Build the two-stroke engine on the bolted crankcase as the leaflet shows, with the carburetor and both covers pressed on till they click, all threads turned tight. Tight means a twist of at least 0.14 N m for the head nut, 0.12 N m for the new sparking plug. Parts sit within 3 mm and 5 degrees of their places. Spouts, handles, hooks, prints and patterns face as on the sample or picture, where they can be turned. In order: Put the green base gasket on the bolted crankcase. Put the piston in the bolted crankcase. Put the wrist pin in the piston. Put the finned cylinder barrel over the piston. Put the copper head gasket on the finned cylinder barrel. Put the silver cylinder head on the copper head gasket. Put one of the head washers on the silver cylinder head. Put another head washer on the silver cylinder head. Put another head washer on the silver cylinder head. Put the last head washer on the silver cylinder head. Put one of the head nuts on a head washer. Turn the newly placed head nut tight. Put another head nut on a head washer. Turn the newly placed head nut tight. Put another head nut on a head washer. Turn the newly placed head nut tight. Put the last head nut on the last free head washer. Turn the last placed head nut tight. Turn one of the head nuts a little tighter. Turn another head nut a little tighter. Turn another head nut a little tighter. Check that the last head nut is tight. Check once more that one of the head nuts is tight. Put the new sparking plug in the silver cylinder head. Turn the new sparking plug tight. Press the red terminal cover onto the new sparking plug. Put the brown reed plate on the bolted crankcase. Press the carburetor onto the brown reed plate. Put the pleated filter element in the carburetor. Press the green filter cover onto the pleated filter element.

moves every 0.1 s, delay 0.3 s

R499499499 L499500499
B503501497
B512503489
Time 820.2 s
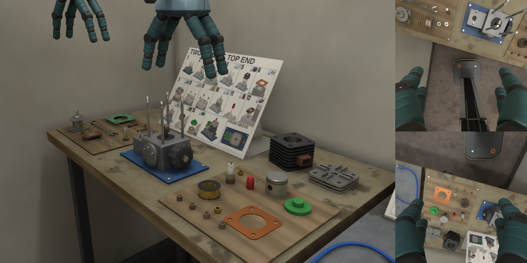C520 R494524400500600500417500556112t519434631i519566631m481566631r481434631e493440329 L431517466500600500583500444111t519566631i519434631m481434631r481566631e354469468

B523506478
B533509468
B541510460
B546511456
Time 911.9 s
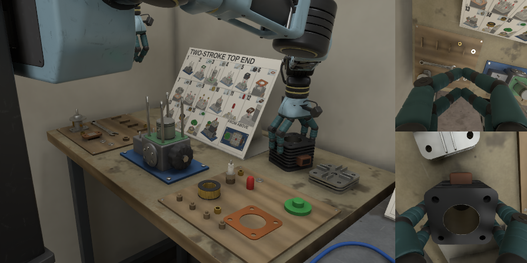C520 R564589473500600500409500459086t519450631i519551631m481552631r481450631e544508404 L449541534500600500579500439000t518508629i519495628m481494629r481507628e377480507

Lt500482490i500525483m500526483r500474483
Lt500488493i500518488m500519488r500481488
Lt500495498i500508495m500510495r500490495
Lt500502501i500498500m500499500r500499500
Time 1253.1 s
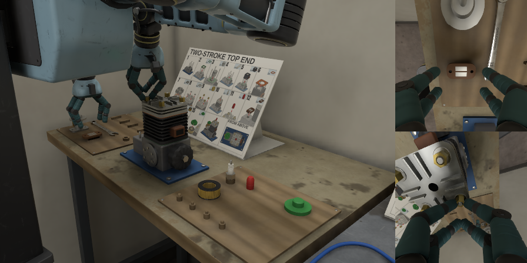C520 R466554476488595529408500461010t518487631i519512631m481506630r481494630e535505416 L415586517500600500576500565064t518540631i519460631m481460631r481540631e354490495

Rt500501500
Rm500501500r500499500
Rm500506501r500494501
Rt501499501i500501500m500506501r500493501
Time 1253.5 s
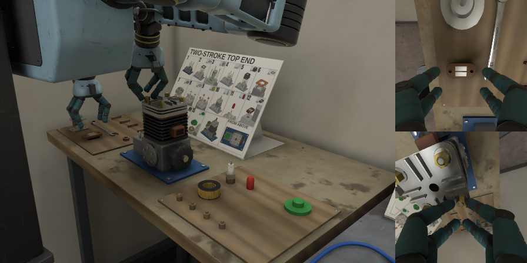C520 R466554476488595529408500461016t518483630i519515631m481510630r481491630e535505416 L415587517500600500576500565064t518540631i519460631m481460631r481540631e354490495

Ri500502500m500506501r500494501
Rr500496500
Rt500499500r500498500
hold
hold
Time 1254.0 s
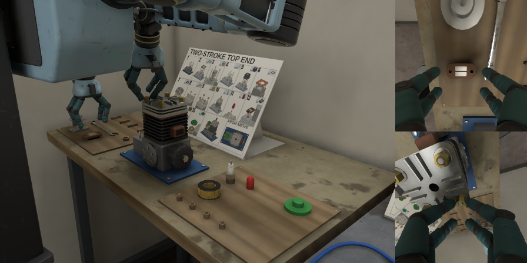C520 R466554476488595529408500461016t518484631i519516631m481515631r481485631e535505416 L415586517500600500576500565064t518540631i519460631m481460631r481540631e354490495

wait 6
R500497498
R500494498
R501488499500499500500
R502484500500497500500
R506482503500491500500m500501500
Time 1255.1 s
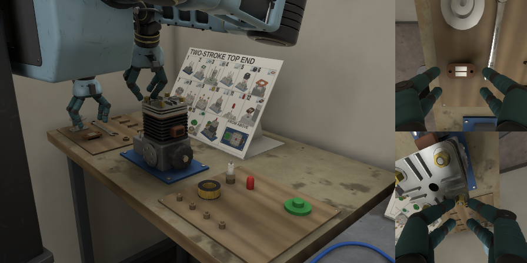C520 R466553475488595529408500461018t518483631i519517631m481517631r481483631e535505416 L415587517500600500576500565064t518540631i519460631m481460631r481540631e354490495

R511484508500485500500r500499500
R518488514500478500500
R523493518500474500500
R523499517500475500500
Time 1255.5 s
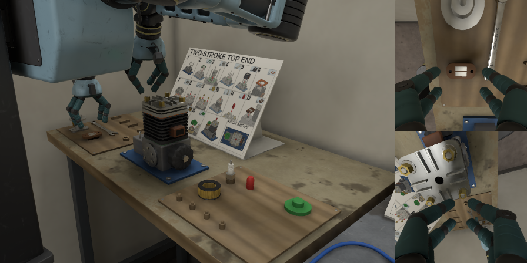C520 R467548476486595528410500456018t518483631i519517631m481517631r481483631e536503416 L415587517500600500576500565064t518540631i519460631m481460631r481540631e354490495

R520504515501480500500
R514508510501486500500
R508508505501492500500
R504506501
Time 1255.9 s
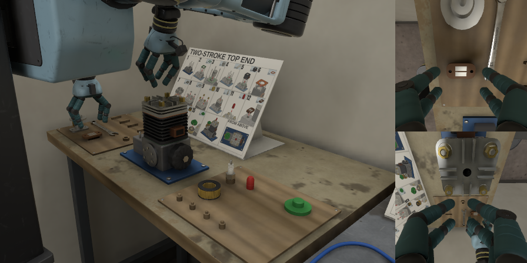C520 R474546482479595522427500432018t518483631i519517631m481518631r481482631e538501415 L415587517500600500576500565064t518540631i519460631m481460631r481540631e354490495

hold
R501501499
hold
hold
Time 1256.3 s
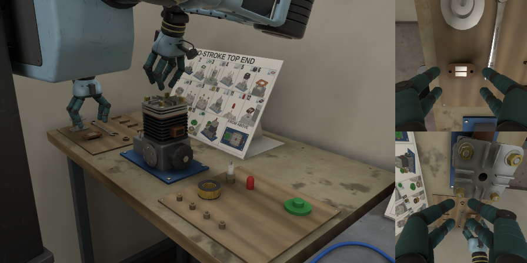C520 R476549485477595521434500425018t518483631i519517631m481518631r481482631e538502414 L415586517500600500576500565064t518540631i519460631m481460631r481540631e354490495

R500501498500499500500
R500504498
R500507499
R500510499500499500500
R499509499
R500508498
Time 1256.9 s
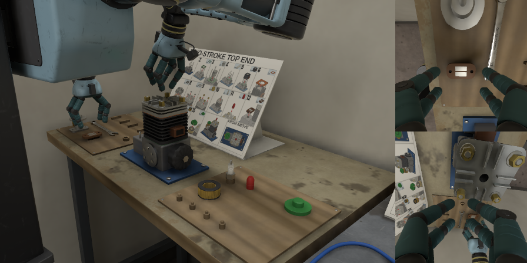C520 R477550485477595521434500425018t518483631i519517631m481518631r481482631e538502414 L415587517500600500576500565064t518540631i519460631m481460631r481540631e354490495

hold
hold
hold
hold
